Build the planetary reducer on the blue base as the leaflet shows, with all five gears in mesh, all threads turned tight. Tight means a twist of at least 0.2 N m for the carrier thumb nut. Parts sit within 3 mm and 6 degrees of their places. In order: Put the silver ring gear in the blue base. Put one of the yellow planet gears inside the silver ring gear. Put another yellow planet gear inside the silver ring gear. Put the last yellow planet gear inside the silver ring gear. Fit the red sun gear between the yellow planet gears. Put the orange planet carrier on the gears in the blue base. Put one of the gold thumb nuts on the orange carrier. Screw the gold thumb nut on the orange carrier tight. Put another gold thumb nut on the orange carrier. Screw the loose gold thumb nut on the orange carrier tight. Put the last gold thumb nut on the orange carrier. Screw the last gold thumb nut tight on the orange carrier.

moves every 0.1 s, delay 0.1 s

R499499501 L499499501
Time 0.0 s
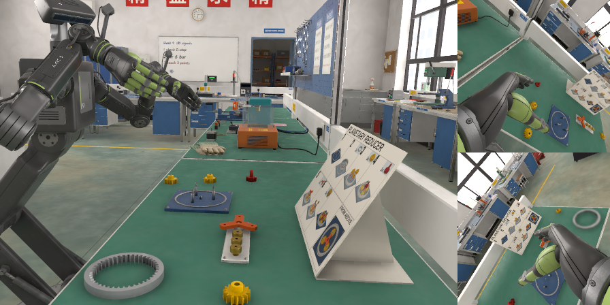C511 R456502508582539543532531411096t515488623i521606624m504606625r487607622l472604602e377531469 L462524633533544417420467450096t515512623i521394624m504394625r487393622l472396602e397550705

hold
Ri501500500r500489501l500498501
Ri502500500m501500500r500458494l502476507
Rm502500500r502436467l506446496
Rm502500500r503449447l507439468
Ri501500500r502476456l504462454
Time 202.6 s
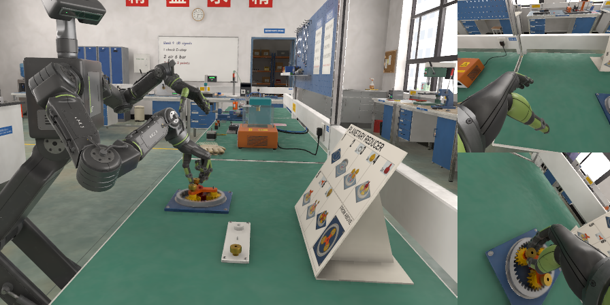C511 R478582549500600501593500536016t512530624i524562625m505561625r490540558l479541553e427557472 L467536650518584448405500467096t515512623i521394624m504394625r487393622l472396602e377533700

R499500499500525500500t509531487i497484494m500485493r499501499l500501499e507510520
R499499499499521500500l500501499
R499499499499515500500t510531487i496484494r500502499
R499499499500508500500i496483494
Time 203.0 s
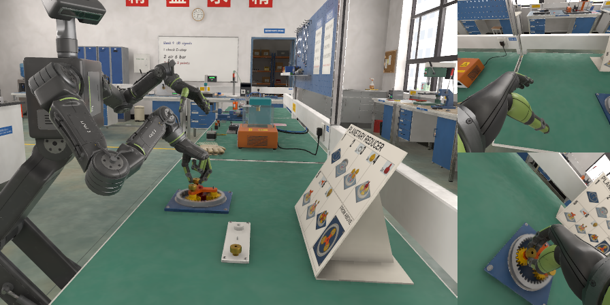C511 R478582549500600500600500505016t511530624i525561625m506561625r490541557l478542551e429560478 L467536650518584448405500467096t515512623i521394624m504394625r487393622l472396602e377533700

hold
Rt513531487
hold
Rt510524492i497487495m500489495
Rt503508498i499495499m500496499
Rt500499500i500501500m500501500
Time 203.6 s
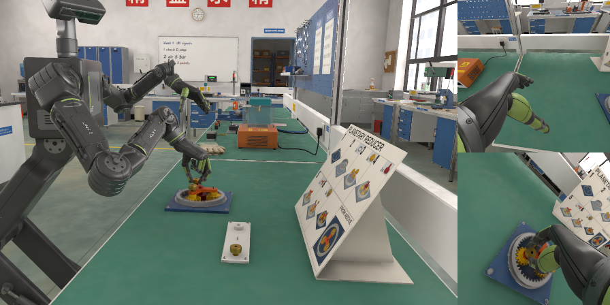C511 R478582549500600500600500499015t510531624i525562626m505560625r490543556l478542551e430561480 L467536650518584448405500467096t515512623i521394624m504394625r487393622l472396602e377533700

Rt500497500i500503500m500503500
Rt500496500i500505500m500505500
Rt503494500i500508499m500508500r500500503l500498504
Rt504495501i499506500r500499504l500499503
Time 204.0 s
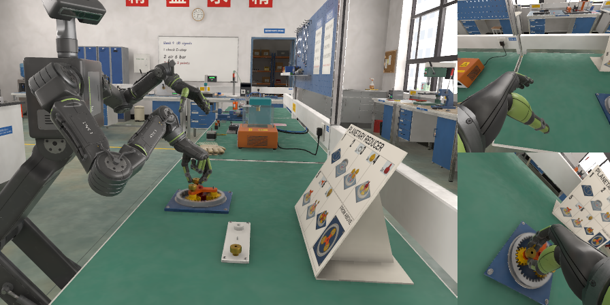C511 R478582549500600500600500498022t510527624i525565626m505564625r490543556l478542551e430561480 L467536650518584448405500467096t515512623i521394624m504394625r487393622l472396602e377533700

Rt504498501i499503500m501503500r500498507l501498506
Rt503501500i499500500r500499504l500500503
Ri499499500r499501503l500500503
Rt501501500r500500502l500500502
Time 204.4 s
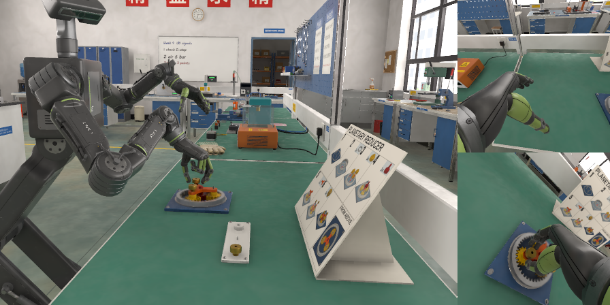C511 R478582549500600500600500498031t514523624i524570626m506570625r490541562l478540556e430561480 L467536650518584448405500467096t515512623i521394624m504394625r487393622l472396602e377533700

Rr500500502
hold
Rr500499501l500500501
R499496499r500499501
R500491498t500497500i500503500m500503500r500499501l501499501
R501485493
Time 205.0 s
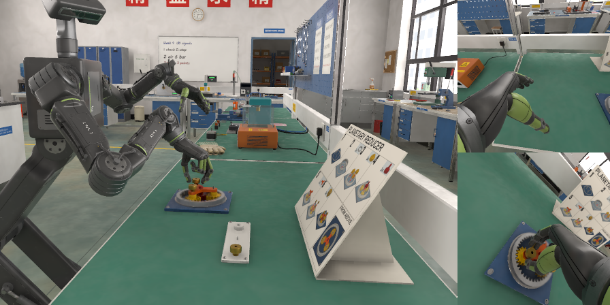C511 R478582549500600500600500498030t515524624i524569626m506569625r490541565l478540559e430560480 L467536650518584448405500467096t515512623i521394624m504394625r487393622l472396602e377533700

R503481485500501500500r500500501
R506482472500503500500
R509487461500504500500
R511492455500504500500
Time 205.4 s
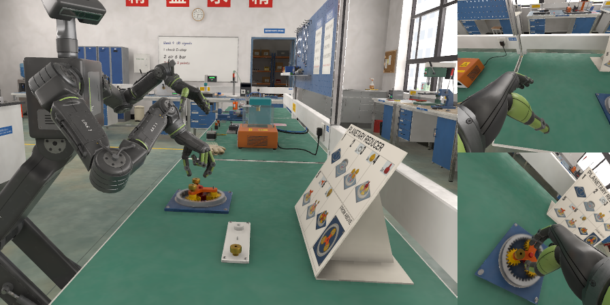C511 R480574540500600500600500496036t515521624i524572626m506572625r490540566l479539560e429556473 L467536650518584448405500467096t515512623i521394624m504394625r487393622l472396602e377533700

R512496452500504500500
R512498451500504500500e479480467
R513499450500504500500
R513499451500504499500
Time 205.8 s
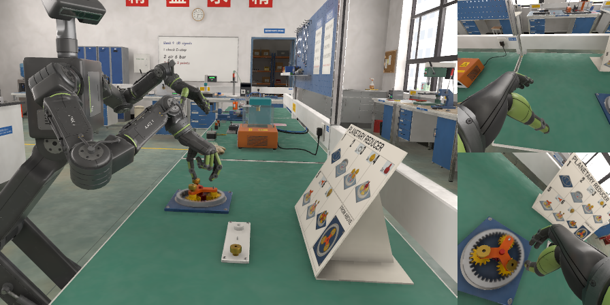C511 R485573522499600500600501490036t515521624i524572626m506572625r490540566l479539560e423550462 L467535650518584448405500467096t515512623i521394624m504394625r487393622l472396602e377533700

R512500451500505499500
R512499451500505500500
R512500451499504500500
R512502452499504499500
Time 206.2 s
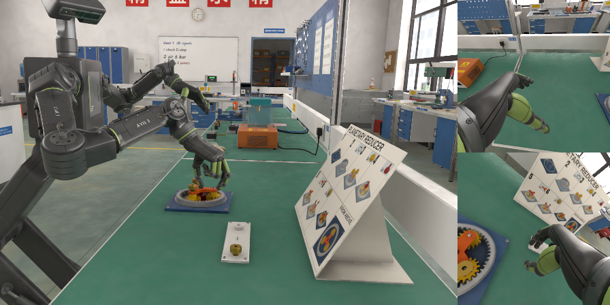C511 R493573498500600501599501483036t515521624i524572626m506572625r490540566l479539560e412540450 L467536650518584448405500467096t515512623i521394624m504394625r487393622l472396602e377533700

R512503452500504499500
R513503452500504500500
R513504452500505500500
R512505453500505500500
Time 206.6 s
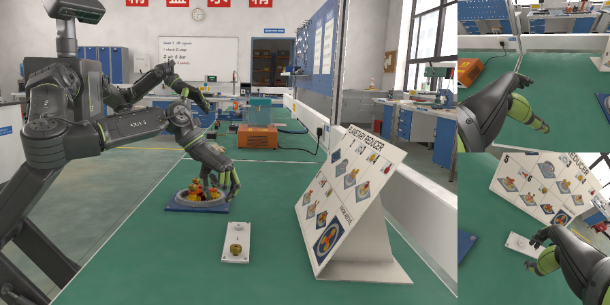C511 R498575480500600500598500478036t515521624i524572626m506572625r490540566l479539560e408535446 L467535650518584449405500467096t515512623i521394624m504394625r487393622l472396602e377533700

R511506455499504499500
R510506459499504499500
R509505464
R508503470500503500500
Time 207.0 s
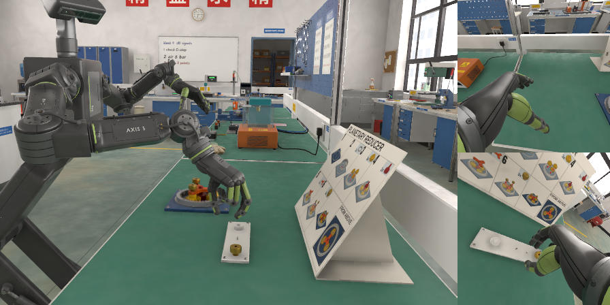C511 R504578461500600500596500472036t515521624i524572626m506572625r490540566l479539560e407533445 L467535650518584449405500467096t515512623i521394624m504394625r487393622l472396602e377533700

R507502474
R505502480499502499500
R503501485499502499500
R501500490
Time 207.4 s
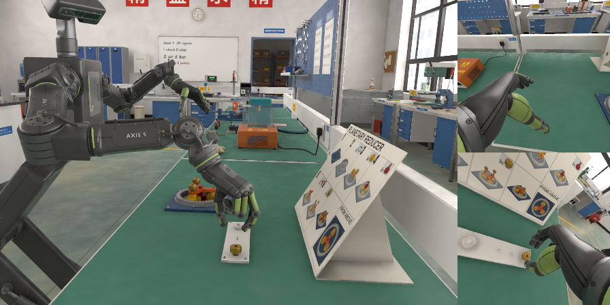C511 R507580449500600500595500468036t515521624i524572626m506572625r490540566l479539560e408534446 L468535650518584449405500467096t515512623i521394624m504394625r487393622l472396602e377533700

R500500496
R500500499
R499500500
R499500501
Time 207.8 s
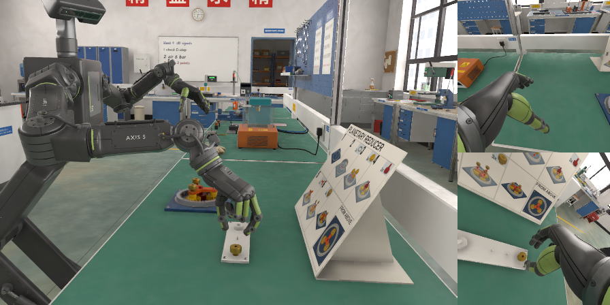C511 R508580446500600500595500467036t515521624i524572626m506572625r490540566l479539560e409534446 L467535650518584449405500467096t515512623i521394624m504394625r487393622l472396602e377533700

R499500501
hold
R499499500
hold
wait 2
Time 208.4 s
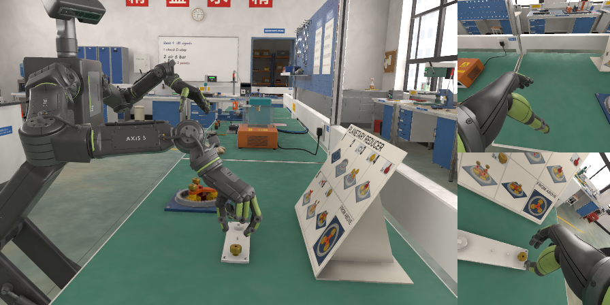C511 R508581446500600500595500467036t515521624i524572626m506572625r490540566l479539560e409534446 L467535650518584449405500467096t515512623i521394624m504394625r487393622l472396602e377533700

hold
R499498501
hold
R499498501
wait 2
R499502501
R499506501
R499512501
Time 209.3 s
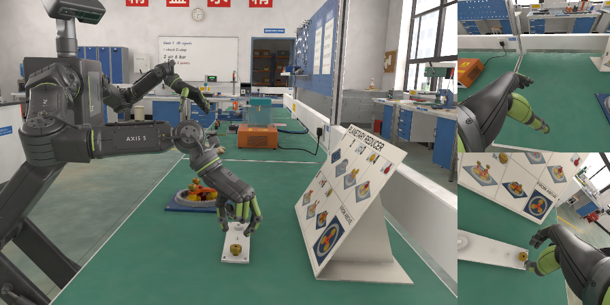C511 R508582447500600500595500467036t515521624i524572626m506572625r490540566l479539560e409534446 L467535650518584449405500467096t515512623i521394624m504394625r487393622l472396602e377533700

R499516501
R498518501
R498516501
R499511501
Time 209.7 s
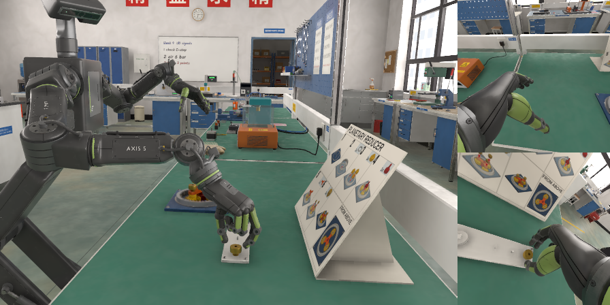C511 R508589447500600500595500467036t515521624i524572626m506572625r490540566l479539560e408537447 L467535650518584449405500467096t515512623i521394624m504394625r487393622l472396602e377533700

R499506500
R499502500
hold
hold
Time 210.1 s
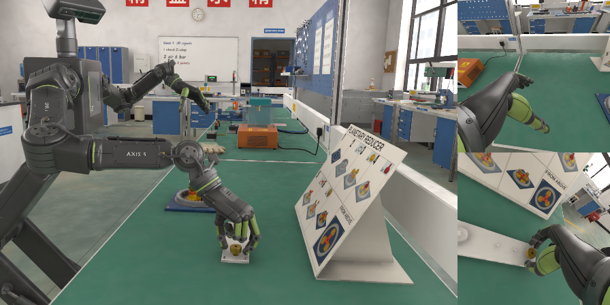C511 R508592447500600500595500468036t515521624i524572626m506572625r490540566l479539560e408538448 L467535650518584449405500467096t515512623i521394624m504394625r487393622l472396602e377533700

Rt500506500i500494500m500495500
hold
Rt500506500i500494500m500495500
Rt500505500i500494500m500495500
Rt500504500i500494500m500495500
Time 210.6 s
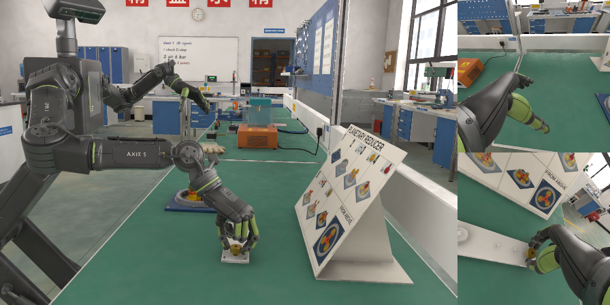C511 R508592447500600500595500467025t515527624i524567626m506567625r490540566l479539560e408538448 L467535650518584449405500467096t515512623i521394624m504394625r487393622l472396602e377533700

Rt500504500i500494500m500495500
Rt501504499i500498499m500499499
Rt501511497i499496498m500497498r500500498l500500498
Rt502517494i499493497m499494497r500500497l500500497
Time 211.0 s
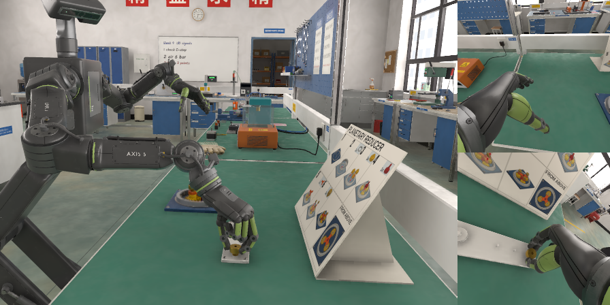C511 R508592447500600500595500467020t515528625i524563626m507564625r490540566l479539560e408538448 L467535650518584449405500467096t515512623i521394624m504394625r487393622l472396602e377533700

Rt502517494i498492497m499492497l501500497
Rt502517495i498490497m499491497r500500497l501501497
Rr500500497
Rm500492497l500500498
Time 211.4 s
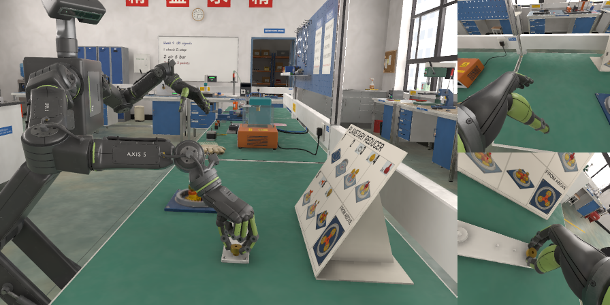C511 R508592447500600500595500467018t515530624i524563625m506564625r490540562l479540556e408538448 L467535650518584449405500467096t515512623i521394624m504394625r487393622l472396602e377533700

Rt501517495r500500497l500500498
hold
Rr500501497l500501498
R499494500
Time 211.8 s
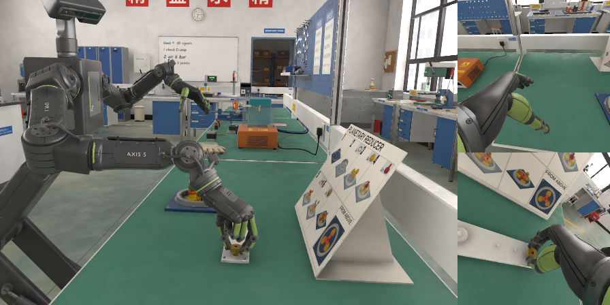C511 R508592447500600500595500467018t515530624i524563625m506564625r491540559l479540553e408538448 L467535650518584449405500467096t515512623i521394624m504394625r487393622l472396602e377533700

R499489501e501493497
R498483507500495500500r499501498l500501499
R497480515500487500500
R496480527500477500500
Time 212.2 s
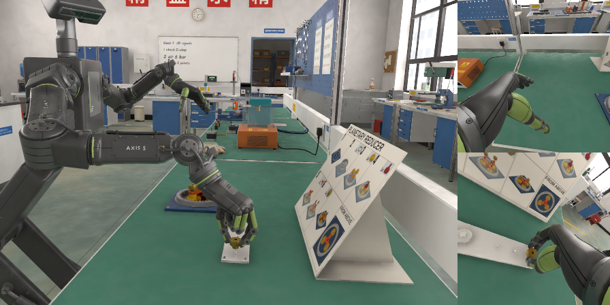C511 R507587449500600500596500473018t515530624i524563625m506564625r490541557l479541552e408536446 L468535650518584449405500467096t515512623i521394624m504394625r487393622l472396602e377533700

R494483538500467500500
R492487545500461500500r500502499l500501499
R492489548500458500500
R492491550500456500500
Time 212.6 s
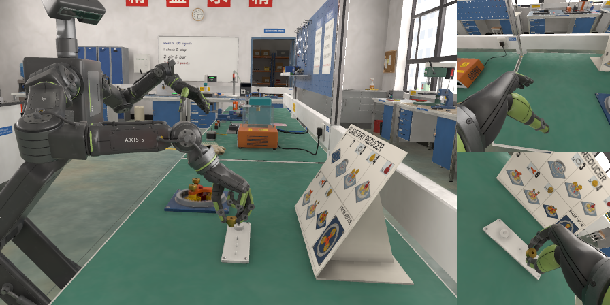C511 R505581465500600499597500522018t515530624i524563625m506564625r490543556l478542551e407532445 L467535650518584449405500467096t515512623i521394624m504394625r487393622l472396602e377533700

R492493550501456500500
R492494549501457500500
R492494549500457500500
R492494550500456500500
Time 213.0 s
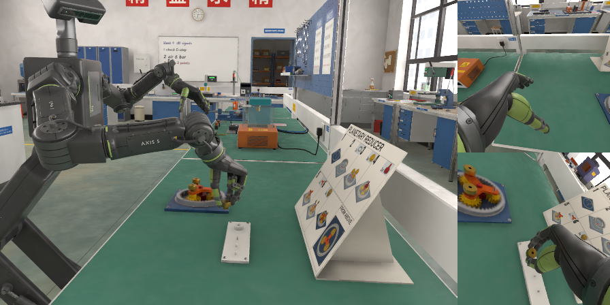C511 R501578489501600500557500582018t515530624i524563625m506564625r490543556l478542551e417538451 L467535650518584449405500467096t515512623i521394624m504394625r487393622l472396602e377533700

R492495550500456500500
R492496549500457500500
R492496548500458500500
R492495548500458500500
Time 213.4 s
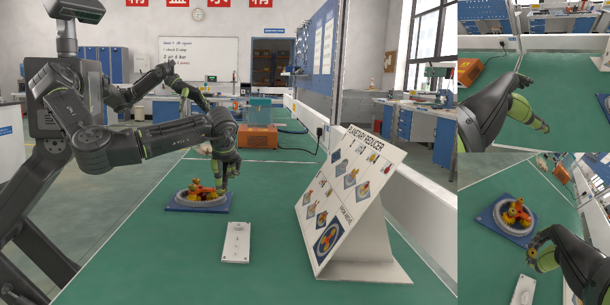C511 R498576508500600501503499600018t515530624i524563625m506564625r490543556l478542551e428541461 L468536650518584449405500467096t515512623i521394624m504394625r487393622l472396602e377533700

R492496547500459500500
R493497543500462500500
R494498538500466500500e529487532
R495500532500472500500t500517495e524481524
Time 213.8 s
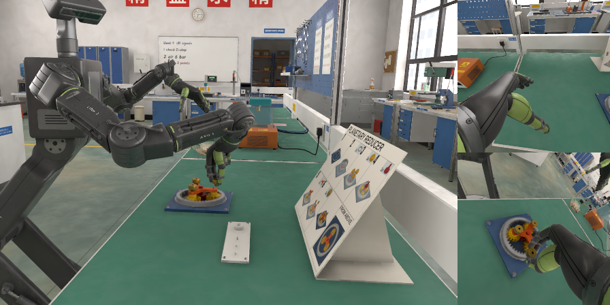C511 R494575528500600501446499584018t515530624i524563625m506564625r490543556l478542551e443541477 L468536650518584449405500467096t515512623i521394624m504394625r487393622l472396602e377533700

R495501525500477500500e518485521
R495503519501482500500e513491518
R497503513501487500500e509493514
R498502507500493500500e506495509
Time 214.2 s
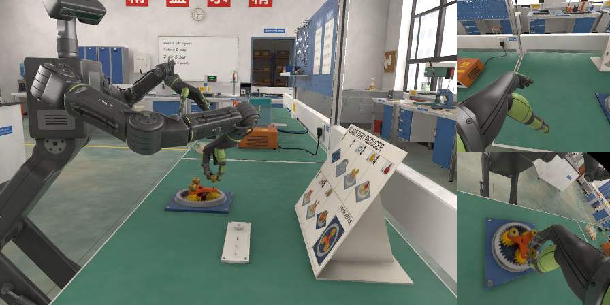C511 R492576538500600501422499562018t514530624i523562625m506564625r490543556l478542551e451535487 L467536650518584448405500467096t515512623i521394624m504394625r487393622l472396602e377533700

R499501503
R499501500
R499501499
hold
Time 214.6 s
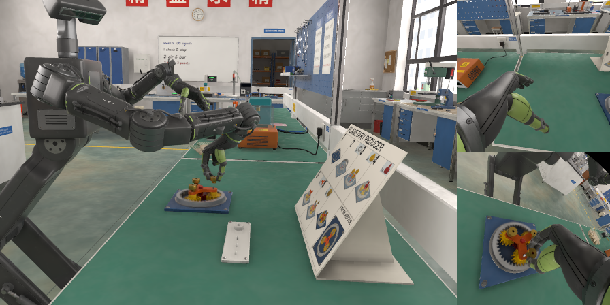C511 R492577540500600501419499559018t514530624i523562625m506564625r490543556l478542551e452534489 L467536650518584449405500467096t515512623i521394624m504394625r487393622l472396602e377533700

R499500499
hold
hold
R499499499500499500500
hold
